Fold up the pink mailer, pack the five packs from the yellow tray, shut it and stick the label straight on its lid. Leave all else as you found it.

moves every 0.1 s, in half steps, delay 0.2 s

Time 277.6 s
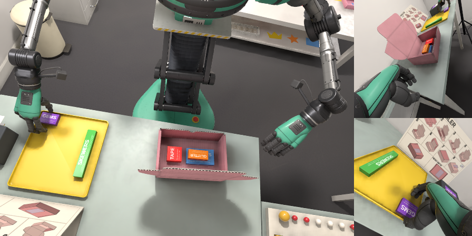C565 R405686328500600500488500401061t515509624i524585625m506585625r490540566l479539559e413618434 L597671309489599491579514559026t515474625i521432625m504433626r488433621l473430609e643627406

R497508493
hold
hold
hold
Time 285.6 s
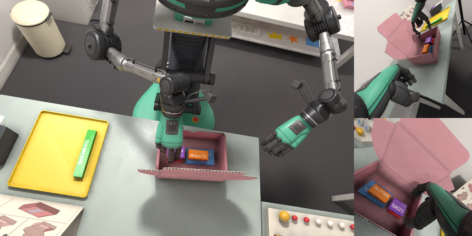C565 R514665302499600499502499400061t515509624i524585625m507585625r490541566l478540559e453645380 L597671309489599491579514559026t515474625i521432625m504433626r488433621l473430609e643627406

R378496512500454500500
R384498510500454500500
R393500506502456499500
R407500503502456499500
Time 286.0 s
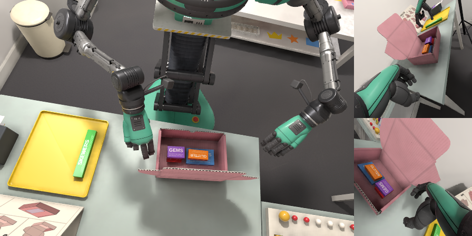C565 R490664305499600499533500405061t515509624i524585625m507585625r490541566l478540559e431637389 L597671309489599491579514559026t515474625i521432625m504433626r488433621l473430609e643627406

R418500497502456499500
R428502495502454499500
R433502493500454500500
R437504492500454500500
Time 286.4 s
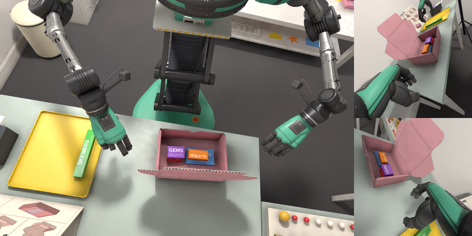C565 R471665305499600500560501420061t515509624i524585625m507585625r490541566l478540559e416625396 L597671309489599491579514559026t515474625i521432625m504433626r488433621l473430609e643627406

R437502492500456500500
R437502492502456499500
R437502492502454499500
R440504493500454500500
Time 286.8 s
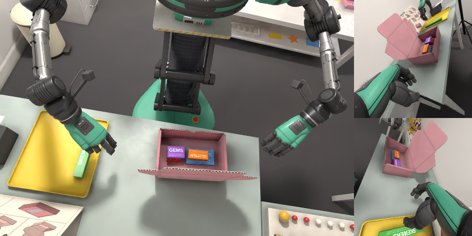C565 R458665304499600499582500443061t515509624i524585625m507585625r490541566l478540559e414621395 L597671309489599491579514559026t515474625i521432625m504433626r488433621l473430609e643627406

R440506493500456500500
R444516493500458500500
R451528495501464502500
R469542497501478502500
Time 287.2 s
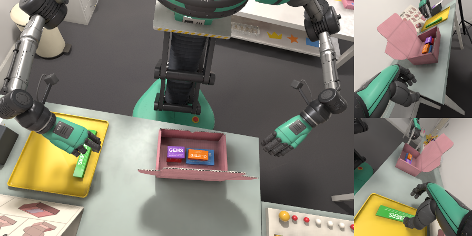C565 R445666302500600500596500472061t515509624i524585625m507585625r490541566l478540559e415620389 L597671309489599491579514559026t515474625i521432625m504433626r488433621l473430609e643627406

R485546499501490502500
R496532500
R500512500
hold
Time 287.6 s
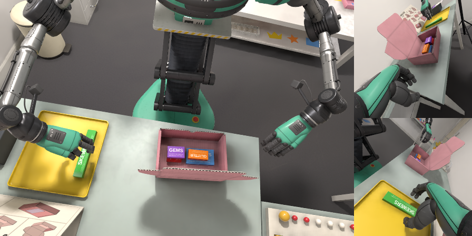C565 R440675301500600500599500486061t515509624i524585625m507585625r490541566l478540559e419621384 L597671309489599491579514559026t515474625i521432625m504433626r488433621l473430609e643627406

hold
R502516499t500503500i500497500m500497500
R504536499t500505500i500495500m500495500
R504546500t500505500i500495500m500495500
R502542499t500505500i500495500m500495500
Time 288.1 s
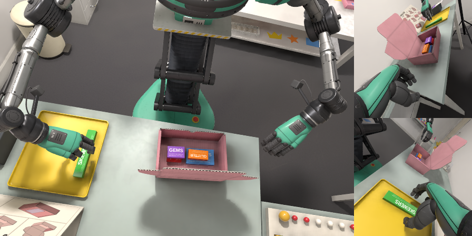C565 R440676301499600500599501486060t515509624i524584625m506584625r490541566l478540559e419622383 L597671309489599491579514559026t515474625i521432625m504433626r488433621l473430609e643627406

R500536500t500502500i500499500m500499500
R500532500t500506500i500497500m500497500r500500499l501500499
R501520502t501500500i500499500m500499500r500499500l501500500
Rt500505500i500496500m500496500r500500499
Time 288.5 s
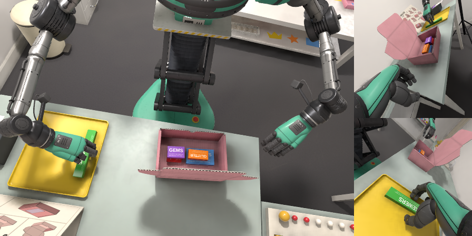C565 R440685301499600500599501486048t515515624i524578625m506578625r490541566l478540559e422625382 L597671309489599491579514559026t515474625i521432625m504433626r488433621l473430609e643627406

Rt500499500i500499500m500501500r500500501
Ri500501500m500501500
R500500500
Rt500503500i500497500m500497500
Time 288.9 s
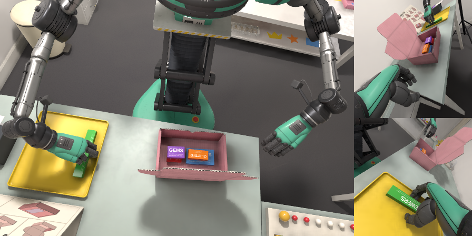C565 R441688301499600500599501486043t515518624i524576625m506577625r490540566l479540559e422625382 L597671309489599491579514559026t515474625i521432625m504433626r488433621l473430609e643627406

Rt500505500i500495500m500495500
Ri500495500m500495500
Rt500504500i500495500m500495500
Rt500504500i500495500m500495500
Rt500504500i500495500m500495500
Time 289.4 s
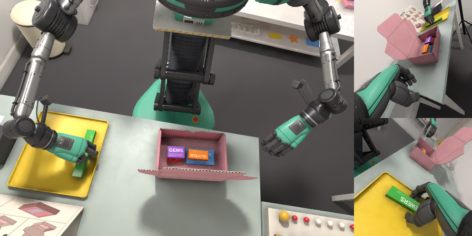C565 R441688301499600500599501486037t515521624i524573625m506573625r490540566l479540559e423625382 L597671309489599491579514559026t515474625i521432625m504433626r488433621l473430609e643627406

Rt500504500i500495500m500495500
Rt500504500i500495500m500495500
Rt500501500i500499500m500499500
Rt500507499i499498499m500498499r500500499
